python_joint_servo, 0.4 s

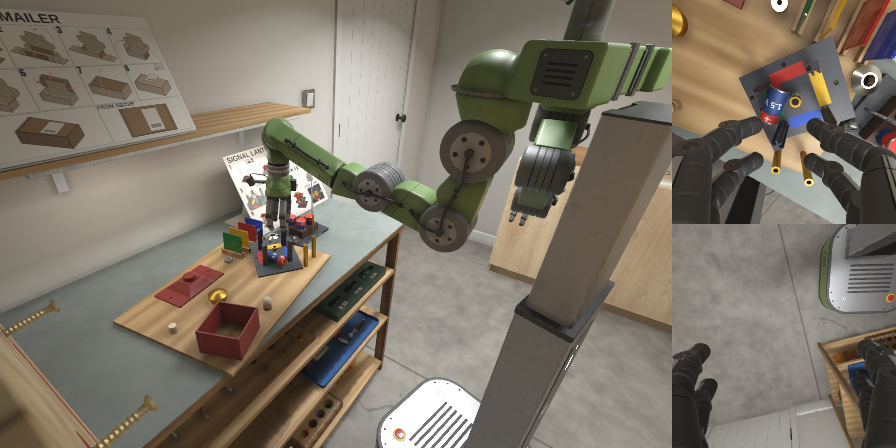R joints 73 -60 95 76 122 145 -40, 155 -471 87, 1 1 -100, 0 100 1, 126, tips 18 -74 147, 18 74 147, -18 74 147, -18 -74 147. L joints 16 7 83 18 125 139 -113, 540 334 154, 0 4 -100, 73 -68 -2, 38, tips 18 27 147, 18 -27 147, -18 -27 146, -18 27 147. Torso joints 739. Base. Camera -235 796 635, 66 -58 -48, -65 -76 3
right.servo_j([1.267, -1.046, 1.660, 1.330, 2.133, 2.529, -0.706])
right.gripper.move(0.126)
right.move_thumb(0.018, -0.074, 0.147)
right.move_index(0.018, 0.074, 0.147)
right.move_middle(-0.018, 0.074, 0.147)
right.move_ring(-0.018, -0.074, 0.147)
left.servo_j([0.285, 0.127, 1.450, 0.317, 2.184, 2.422, -1.967])
left.gripper.move(0.038)
left.move_thumb(0.018, 0.027, 0.147)
left.move_index(0.018, -0.027, 0.147)
left.move_middle(-0.018, -0.027, 0.146)
left.move_ring(-0.018, 0.027, 0.147)
torso.move(0.739)
base.move(0.000, 0.000, 0.000)

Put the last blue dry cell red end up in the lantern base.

right.servo_j([1.282, -1.041, 1.661, 1.322, 2.138, 2.526, -0.718])
left.servo_j([0.283, 0.103, 1.478, 0.321, 2.176, 2.433, -1.972])
left.gripper.move(0.039)
left.move_ring(-0.018, 0.027, 0.146)
base.move(0.003, 0.003, 0.001)
